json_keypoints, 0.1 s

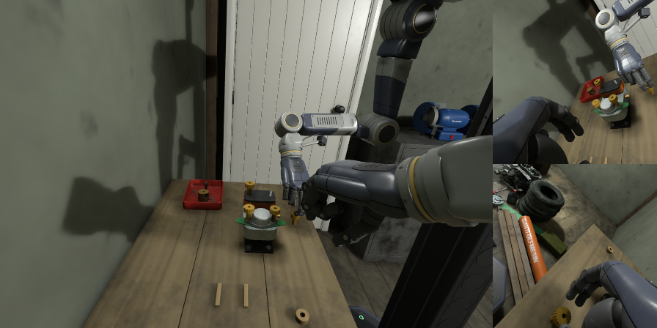R 346 -54 59, 0 0 -100, -14 99 0, 30, tips 15 24 124, 24 69 125, 6 69 125, -10 40 66, -21 39 59. L 396 245 227, 15 -27 -95, -47 82 -31, 32, tips 15 -23 124, 24 -70 126, 7 -70 125, -10 -40 66, -21 -39 60. Base. Camera 534 518 430, -6 -92 -39, -100 4 6
{"right": {"points": [345.6, -53.5, 179.3, 349.6, -78.3, 59.4, 342.5, -29.0, 59.3], "thumb": [15.1, 24.4, 124.1], "index": [24.0, 69.2, 125.0], "middle": [6.2, 69.3, 125.1], "ring": [-9.8, 39.9, 66.0], "little": [-21.2, 39.3, 59.3]}, "left": {"points": [377.8, 277.2, 340.8, 384.0, 266.4, 218.7, 408.5, 223.8, 234.6], "thumb": [15.4, -23.4, 124.2], "index": [23.9, -69.8, 125.5], "middle": [6.5, -70.2, 125.2], "ring": [-9.9, -40.4, 66.0], "little": [-21.4, -38.8, 59.6]}, "base": [0.0, 0.0, 0.000]}

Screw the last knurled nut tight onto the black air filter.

{"right": {"points": [345.5, -53.5, 176.8, 349.5, -78.4, 56.8, 342.5, -29.1, 56.7], "thumb": [15.3, 24.3, 124.0], "middle": [6.2, 69.5, 124.9], "ring": [-9.9, 40.3, 65.3], "little": [-21.0, 39.3, 59.4]}, "left": {"points": [377.8, 277.2, 340.8, 383.9, 266.5, 218.6, 408.6, 223.7, 234.6], "thumb": [15.5, -23.1, 124.1], "index": [24.3, -69.9, 125.4], "middle": [6.6, -70.5, 125.1], "ring": [-9.9, -40.6, 65.3], "little": [-20.7, -38.9, 59.1]}, "base": [0.0, -0.2, 0.000]}
